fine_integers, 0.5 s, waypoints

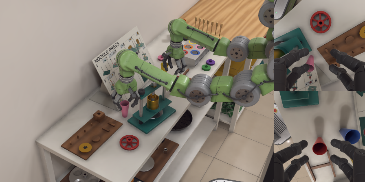R 482 -306 150, 0 0 -100, 82 -58 0, 45, tips 18 -31 146, 18 31 147, -18 31 147, -18 -31 147. L 655 68 196, 6 -10 -99, 83 55 0, 42, tips 18 29 147, 18 -28 146, -18 -29 146, -18 29 147. Base. Camera 369 1242 1216, 15 -77 -62, -98 -20 1
48211,-30610,15016,-27904,-14412,-4,4526,1789,-3052,14627,1842,3074,14678,-1842,3086,14660,-1842,-3131,14652,65490,6766,19576,14312,26758,-911,4156,1811,2910,14685,1842,-2846,14649,-1842,-2869,14648,-1842,2861,14668,0,0,0

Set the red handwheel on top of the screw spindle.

48205,-30610,15011,-27912,-14417,-5,4511,1793,-3074,14630,1842,3131,14669,-1842,3143,14650,-1842,-3054,14670,64368,11611,9110,628,29765,-20,4174,1806,2917,14682,1842,-2875,14682,-1842,-2873,14667,-1842,2888,14674,-9,9,2
